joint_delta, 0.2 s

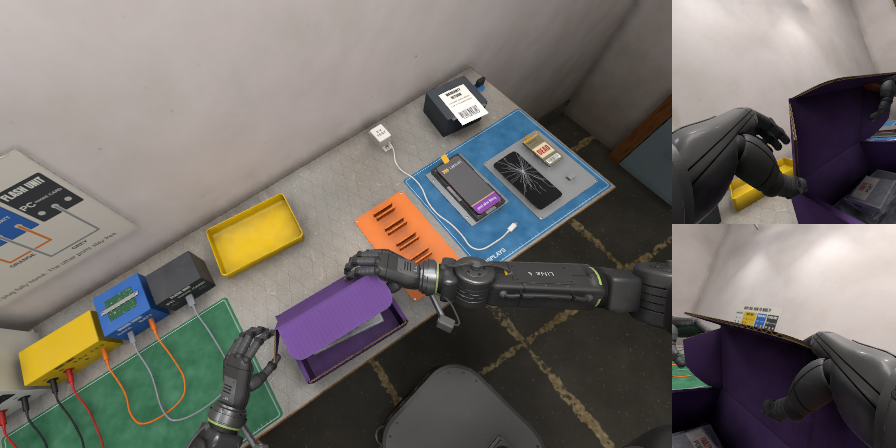R joints 5 35 -39 111 -32 -6 85, 481 -42 161, 46 67 -58, 69 14 71, 42, tips 13 11 104, 17 64 106, 3 68 105, -11 69 102, -23 70 92. L joints 33 53 -63 83 -1 36 77, 514 154 138, 17 -78 -60, -62 39 -68, 45, tips 12 -9 105, 18 -66 106, 3 -67 105, -11 -67 102, -23 -69 92. Torso joints 830. Base. Camera 342 44 808, 37 -20 -91, -67 -73 -11

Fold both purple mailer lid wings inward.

R488501515504499509501505t500496500m500504500r500503500l500503500 L499509499499502509506494t501494499i500500500m500501500r500500500l499500500 B500500500
